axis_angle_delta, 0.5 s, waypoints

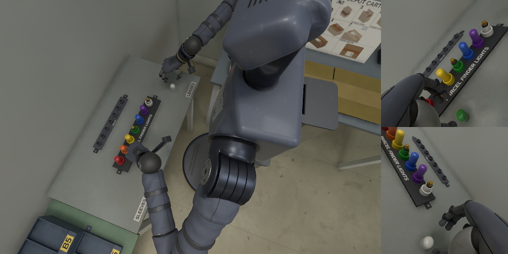R 363 -232 951, 0 0 -100, 93 37 0, 40, tips 15 19 124, 24 74 125, 6 74 125, -10 40 66, -21 39 60. L 382 160 950, 0 0 -100, -91 42 0, 40, tips 15 -20 125, 24 -75 126, 6 -74 125, -10 -40 66, -21 -39 60. Base. Camera 144 284 1777, 8 -33 -94, -97 -24 0

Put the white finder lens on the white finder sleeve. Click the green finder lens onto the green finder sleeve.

right position: 0.1 -0.1 -2.4; rotation: -0.12 0.02 0.99 2.4; gripper: 3.3; thumb: 0.0 0.3 0.1; index: -0.1 -0.2 0.1; middle: 0.0 -0.1 0.1; ring: 0.0 0.0 0.1; little: 0.0 0.0 0.1
left position: 0.0 0.0 -2.5; rotation: 0.17 -0.07 -0.98 0.1; gripper: 3.3; thumb: 0.1 -0.1 -0.1; index: 0.0 0.2 -0.1; middle: 0.0 0.2 0.1; ring: 0.0 0.0 0.1; little: 0.0 0.0 0.0
base: 0.0 0.0 0.0
